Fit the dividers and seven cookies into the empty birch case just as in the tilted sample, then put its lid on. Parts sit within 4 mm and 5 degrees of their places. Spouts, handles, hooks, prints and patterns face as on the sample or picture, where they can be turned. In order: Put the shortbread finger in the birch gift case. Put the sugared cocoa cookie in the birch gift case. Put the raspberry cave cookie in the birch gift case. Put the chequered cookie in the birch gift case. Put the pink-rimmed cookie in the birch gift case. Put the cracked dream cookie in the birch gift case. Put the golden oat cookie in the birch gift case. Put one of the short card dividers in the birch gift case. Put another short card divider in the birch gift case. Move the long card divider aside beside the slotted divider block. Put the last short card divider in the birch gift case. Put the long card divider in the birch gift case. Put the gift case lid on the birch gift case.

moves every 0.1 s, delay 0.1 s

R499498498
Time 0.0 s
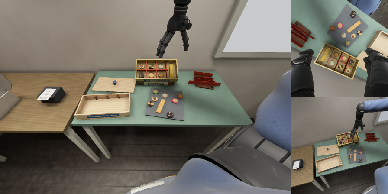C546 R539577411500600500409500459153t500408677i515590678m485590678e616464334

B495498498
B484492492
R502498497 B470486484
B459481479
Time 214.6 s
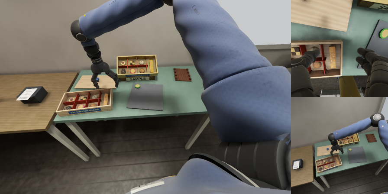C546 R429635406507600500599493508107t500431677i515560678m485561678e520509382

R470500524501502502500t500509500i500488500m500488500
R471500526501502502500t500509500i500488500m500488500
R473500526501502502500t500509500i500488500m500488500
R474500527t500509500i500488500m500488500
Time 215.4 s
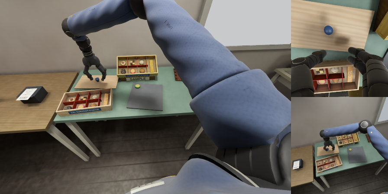C546 R406636430503600499600497502058t500452677i515532678m485533678e495520377

R480506526501501502500t500512500
R484507522501502502500t500513500
R488507515t500504499i500496499m500496499
R492505510t500504499i500499500m500499500
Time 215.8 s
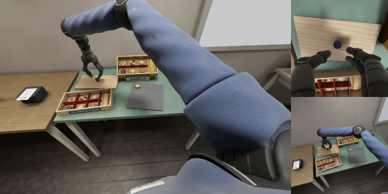C546 R399639441500600499600500500040t500467677i515529678m485529678e483528374

R496502504t500503500
Rt500503500
Ri500501500
hold
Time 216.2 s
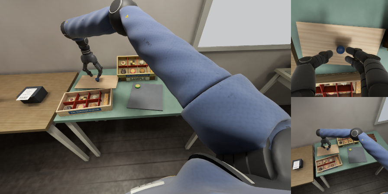C546 R397640443500600499600500500036t500470677i515528678m485528678e481530373

R500500498
R500507498
R501515499
R501521499
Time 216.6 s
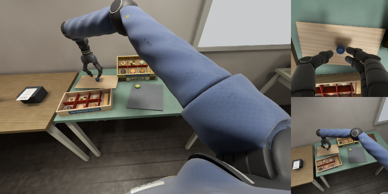C546 R397642443500600500600500500037t500470677i515529678m485528678e481532374

R500522498
R500518498
R500511499
R501505498
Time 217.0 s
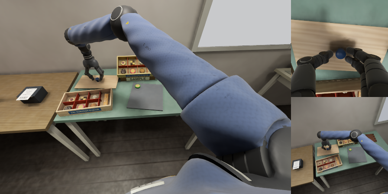C546 R397651443500600499600500500037t500470677i515529678m485528678e481537374

R500501498
hold
hold
Rt500504500i500496500m500495500
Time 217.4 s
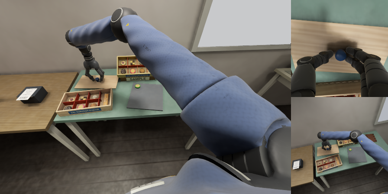C546 R397652443500600500600500500037t500470677i515529678m485528678e481537374

Rt500505500i500495500
Rt500505500m500495500
Rt500505500i500495500m500495500
Rt500505500i500495500m500495500
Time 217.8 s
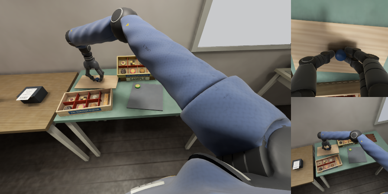C546 R397652443500600500600500500026t500475677i515524678m485523678e481537374

Rt500505500i500495500m500494500
Rt500504499i500497499m500496499
Rt500513495i500491497m500490496
Rt500522490i500484494m500483493
Rt500524489i500482493m500482492
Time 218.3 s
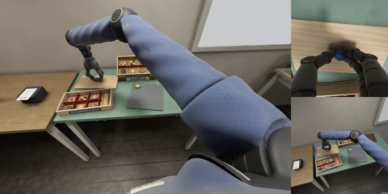C546 R397652443500600500600500500021t500478676i515521678m485521678e481537374

Rt500524489i500481493m500481492
Rm500481493
Rt500523490
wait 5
R501497498
hold
hold
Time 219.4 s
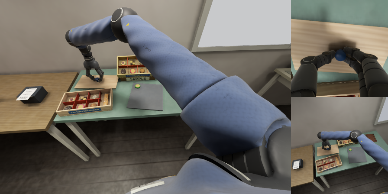C546 R397652443500600500600500500020t500478676i515521678m485521678e481537374

R500498498
R499497498
R498491498
R495483498
R491470498
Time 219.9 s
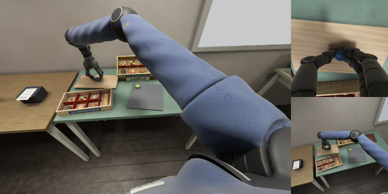C546 R396649443500600500600500500020t500478676i515521678m485521678e480535373

R487460495
R486455485501498500500
R490460473500496500500
R498475460500495500500
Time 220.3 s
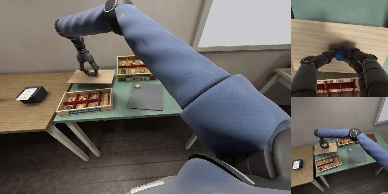C546 R391633438500600500600500503020t500478676i515521678m485521678e480525371

R504490450500495500500
R507499444499495500500
R507499444499495499500e521486506
R506500443499495499500e516488504
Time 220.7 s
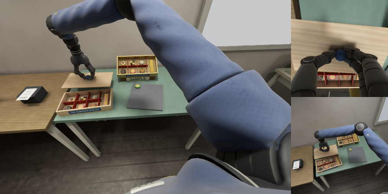C546 R393632416500600501600500510020t500478676i515521678m485521678e492515374

R505499443499495500500e515491504
R507499444499496500500e513494504
R507499445499497500500e510496503
R506500446e507498502
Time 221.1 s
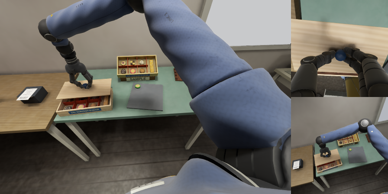C546 R396632393500600501599500516020t500478676i515521678m485521678e499511376

R506501450
R504501461
R503501473
R501501485
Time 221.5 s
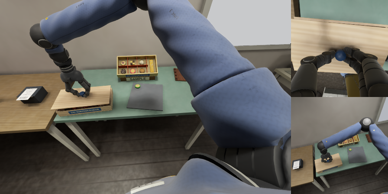C546 R398633377500600501599500516020t500478676i515521678m485521678e501510377

hold
hold
hold
hold
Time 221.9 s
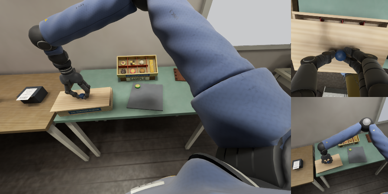C546 R398633376500600500599500516020t500478676i515521678m485521678e501510377

hold
R499498499
R499499499
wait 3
R499499506499500499500
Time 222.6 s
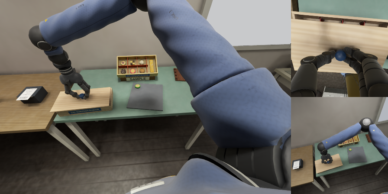C546 R398633376500600500599500516020t500478676i515521678m485521678e500510377

R499501514498499497500
R499502515497499497500
R498503512497500498500
R499504507
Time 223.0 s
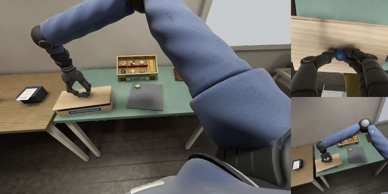C546 R397635381503600496599497517020t500478676i515521678m485521678e498512376

R500505503
R500505500
R499505500
R496503501
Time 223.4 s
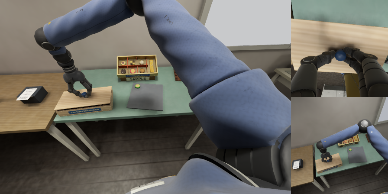C546 R397638383504600496599497517020t500478676i515521678m485521678e497514377

R495501501
R496502500502500501500
R499504498504500502500
R500504497504500502500
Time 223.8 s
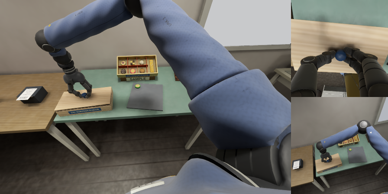C546 R396640383502600498599498517020t500478676i515521678m485521678e497515377

R501503498503500502500
R501502498
R502502498
R501502498
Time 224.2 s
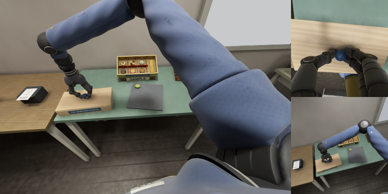C546 R396641383500600501599499517020t500478676i515521678m485521678e498516378

hold
hold
R499498499
hold
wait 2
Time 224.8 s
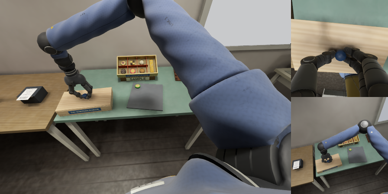C546 R397641383501600501599499517021t500478676i515521678m485521678e498516378

R500498499
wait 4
Rt500512496i500490497m500490497
Rt500501500i500499500m500499500
Rt500499500i500501500m500501500
R499499498t500498500i500503500m500503500
Rt500497499i500504499m500504499
Rt500497500i500504500
Rt500497500i500503500m500503500
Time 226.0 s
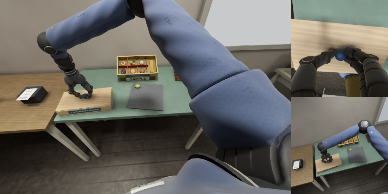C546 R396641383501600501599499517029t500474676i515526678m485525678e498516378

R500499499
R500497499
R500494498t500499500m500501500
R500485498
R500474498t500499500
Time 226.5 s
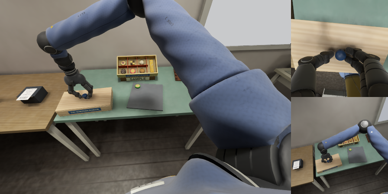C546 R397640383501600500599499517032t500472676i515527678m485526678e499514377

R500463499
R500456499
R499457499
R499467499
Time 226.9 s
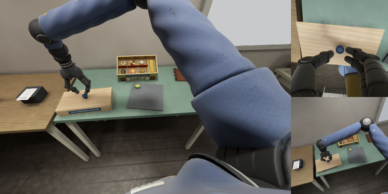C546 R397624383500600501599500517033t500472676i515527678m485527678e501505375

R499480499
R499491499
hold
hold
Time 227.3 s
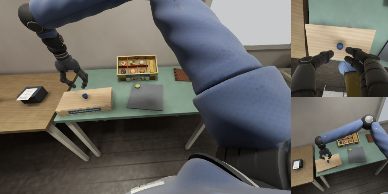C546 R396617383500600501599499517033t500472676i515527678m485527678e501502374

hold
hold
hold
hold
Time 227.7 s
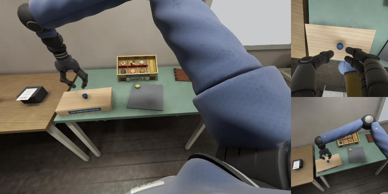C546 R396617383501600501599499517033t500472676i515527678m485527678e501502374

hold
hold
hold
hold
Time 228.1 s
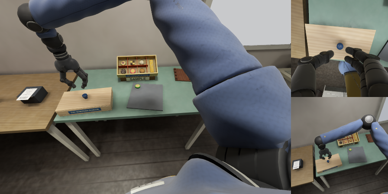C546 R396617383501600501599499517033t500472676i515527678m485527678e501502374

done
